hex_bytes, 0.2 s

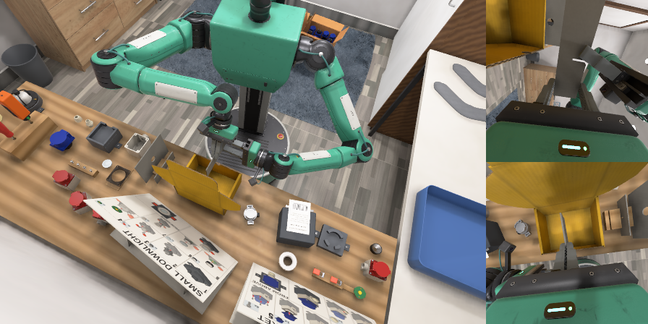R -58 784 447, -15 91 -38, -92 2 40, 2. L -23 807 502, -91 0 41, 0 -100 1, 49. Base. Camera 964, 4 88 47, 100 -5 0

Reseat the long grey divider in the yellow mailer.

800800800800800800FFF7FE8027FC7F281380F6AF800800800
